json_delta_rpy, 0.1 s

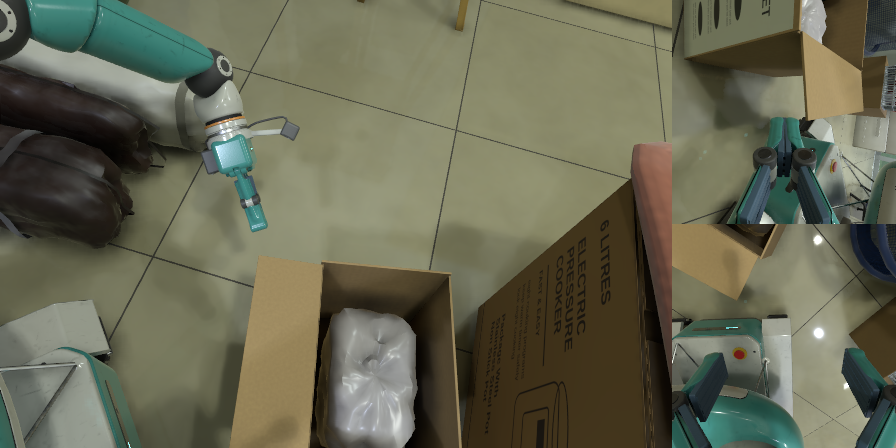R 410 -231 545, 0 0 -100, 0 -100 0, 96. L 576 160 317, -7 -82 -57, -33 -53 78, 0. Camera 453 -173 965, 31 37 -87, 87 -49 10

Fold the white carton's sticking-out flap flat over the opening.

{"left": {"position": {"x": -0.5, "y": -7.7, "z": -6.2}}}
